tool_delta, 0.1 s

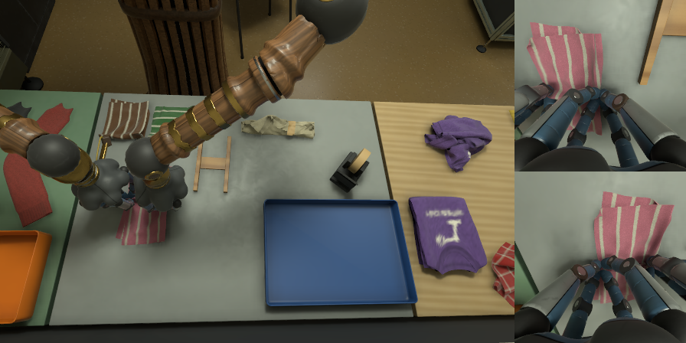R -322 777 219, 10 99 -1, 71 -8 -70, 3, tips 0 -10 183, 16 -1 181, 0 12 181, -10 0 183. L -205 778 220, -10 100 0, 70 7 71, 5, tips 0 9 182, 13 0 181, -1 -16 181, -11 -1 182. Base. Camera 800, 6 93 37, 100 -7 0

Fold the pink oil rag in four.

R500500506500501500497t500521489i477501487m500473486r523500482 L500500505500500500495t500492497i494500497m501506497r510501498
